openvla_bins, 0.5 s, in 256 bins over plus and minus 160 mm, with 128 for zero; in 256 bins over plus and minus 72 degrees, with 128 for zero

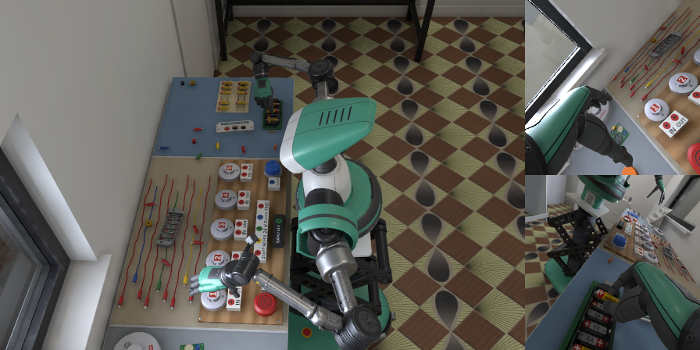R 40 -279 2197, 25 77 59, -8 62 -78, 2, tips 15 35 124, 16 59 125, 7 45 63, -10 42 56, -22 42 51. L -129 322 1456, 3 64 77, 95 22 -22, 96, tips 15 12 123, 21 -106 124, 4 -106 125, -13 -107 122, -28 -104 102. Base. Camera 1563, -4 -64 -77

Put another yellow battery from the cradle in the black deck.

129 132 133 128 129 128 1 128 128 128 128 128 128 128 128 128 128 128 128 128 128 128 128 128 128 128 128 128 255 128 128 128 128 128 128 128 128 128 128 128 128 128 128 128 128 128 128
